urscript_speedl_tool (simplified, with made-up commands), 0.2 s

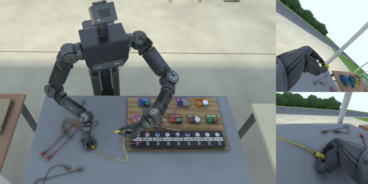R -252 1438 647, 47 82 -32, -56 0 -83, 5, tips 15 26 91, 15 50 92, 5 37 62, -9 34 56, -18 33 50. L -62 1096 579, -99 15 5, 5 -2 100, 2, tips 12 -29 105, 13 -48 105, 6 -38 53, -9 -35 47, -18 -35 43. Base. Camera 1436, 2 79 61, 100 -3 0

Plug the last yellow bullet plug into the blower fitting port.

right: speedl(in_tool([0.000, 0.000, 0.000, 0.00, 0.00, 0.00]), a=5)
right: rq_move(248)
right: set_thumb([-0.002, 0.000, -0.002])
right: set_index([0.001, -0.006, 0.000])
right: set_middle([0.000, 0.000, 0.000])
right: set_ring([0.000, 0.000, 0.000])
right: set_little([0.000, 0.000, 0.000])
left: speedl(in_tool([0.000, 0.000, 0.000, 0.00, 0.00, 0.00]), a=5)
left: rq_move(254)
left: set_thumb([0.000, 0.000, 0.000])
left: set_index([0.000, 0.000, 0.000])
left: set_middle([0.000, 0.000, 0.000])
left: set_ring([0.000, 0.000, 0.000])
left: set_little([0.000, 0.000, 0.000])
set_base([0.000, 0.000, 0.00])
